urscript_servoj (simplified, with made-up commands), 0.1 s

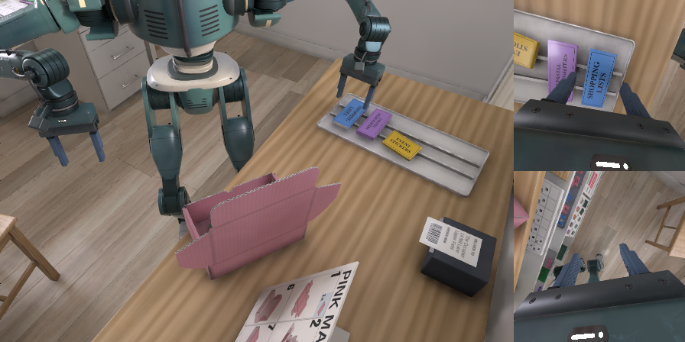R joints 68 68 -66 130 76 -92 59, 386 -259 159, 21 1 -98, 2 -100 0, 70. L joints 99 130 -109 130 84 -78 -47, 189 466 86, 10 -11 -99, -75 -67 0, 78. Torso joints 388. Base. Camera 1003 36 744, -65 11 -75, 17 99 0
right: servoj([1.1908, 1.1806, -1.1451, 2.2676, 1.3309, -1.6050, 1.0214])
right: rq_move(93)
left: servoj([1.7193, 2.2622, -1.9097, 2.2697, 1.4642, -1.3584, -0.8246])
left: rq_move(74)
set_torso([0.388])
set_base([0.000, 0.000, 0.0000])

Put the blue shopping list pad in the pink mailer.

right: servoj([1.1861, 1.1791, -1.1489, 2.2652, 1.3239, -1.6003, 1.0207])
left: servoj([1.7222, 2.3075, -1.9117, 2.2415, 1.4571, -1.3616, -0.8802])
set_torso([0.390])
set_base([0.000, 0.000, -0.0001])
